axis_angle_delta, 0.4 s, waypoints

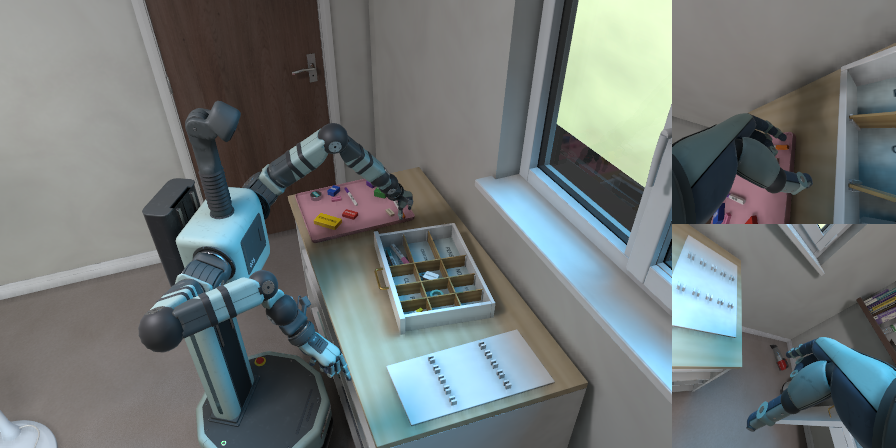R 441 -332 992, 1 0 -100, 97 -25 1, 61, tips 13 -11 103, 12 90 104, 5 37 62, -8 34 55. L 492 490 860, 0 -1 -100, -33 -94 1, 36, tips 13 -6 104, 13 -73 105, 5 -36 62, -8 -34 55. Base. Camera 742 -1071 2025, -25 76 -60, 96 25 -9

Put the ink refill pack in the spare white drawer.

right position: 0.0 0.0 0.0; gripper: 6.1; thumb: 0.0 0.0 0.0; index: 0.0 0.0 0.0; middle: 0.0 0.0 0.0; ring: 0.0 0.1 0.0
left position: -11.6 11.8 0.1; rotation: -0.05 0.07 -1.00 0.5; gripper: 3.7; thumb: 0.0 0.0 0.0; index: 0.0 0.0 0.0; middle: 0.0 0.0 -0.1; ring: 0.0 0.0 0.0
base: 0.0 0.0 0.0
